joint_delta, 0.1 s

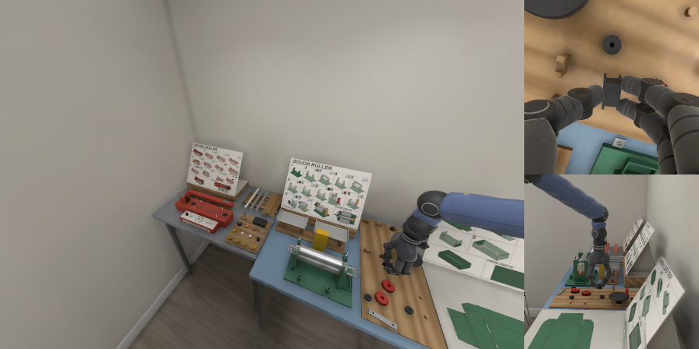R joints 97 43 -121 101 -63 0 -51, 744 -301 71, 0 1 -100, -95 -30 0, 15, tips 0 -20 176, 15 19 178, -15 18 178. Torso joints 791. Base. Camera 138 30 826, 75 35 -56, 42 -91 -1

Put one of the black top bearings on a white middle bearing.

R518503499511491510507485t500518492i500486495m500485494 T502 B500500500
